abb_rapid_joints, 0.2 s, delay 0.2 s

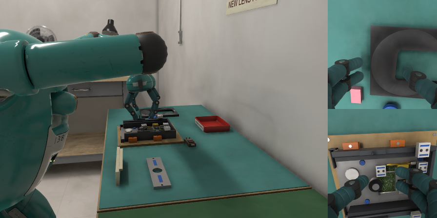R joints 120 20 -74 95 90 -91 96, 391 128 67, 10 1 -99, 99 8 10, 39, tips 0 -29 146, 12 27 147, -12 27 147. L joints 82 101 -61 120 -80 82 46, 403 367 35, -4 0 -100, 100 7 -4, 56, tips 0 37 145, 12 -36 146, -12 -36 147. Torso joints 407. Base. Camera 372 -767 324, 10 96 -26, 99 -10 0
T_ROB_R: MoveAbsJ [119.8,19.7,-73.9,94.9,90.0,-90.9,96.3], vmax, fine, tool0;
T_ROB_R: g_MoveTo 39.0;
T_ROB_R: Set_thumb [0.0,-28.9,145.8];
T_ROB_R: Set_index [11.5,27.2,147.2];
T_ROB_R: Set_middle [-11.5,27.2,146.8];
T_ROB_L: MoveAbsJ [81.6,100.9,-60.6,120.4,-80.4,81.5,45.5], vmax, fine, tool0;
T_ROB_L: g_MoveTo 55.6;
T_ROB_L: Set_thumb [0.0,37.0,145.2];
T_ROB_L: Set_index [11.5,-35.8,146.4];
T_ROB_L: Set_middle [-11.5,-35.6,146.5];
Set_torso [406.7];
Set_base [0.0,0.0,0.0];

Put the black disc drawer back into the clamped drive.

T_ROB_R: MoveAbsJ [120.3,23.6,-71.6,98.6,92.4,-93.1,89.2], vmax, fine, tool0;
T_ROB_R: g_MoveTo 55.2;
T_ROB_R: Set_thumb [0.0,-36.8,145.6];
T_ROB_R: Set_index [11.5,35.6,147.0];
T_ROB_R: Set_middle [-11.5,36.3,146.7];
T_ROB_L: MoveAbsJ [79.6,99.6,-61.6,120.1,-82.7,79.3,45.9], vmax, fine, tool0;
T_ROB_L: g_MoveTo 55.7;
T_ROB_L: Set_thumb [0.0,37.3,145.2];
T_ROB_L: Set_index [11.5,-36.3,146.4];
T_ROB_L: Set_middle [-11.5,-35.6,146.4];
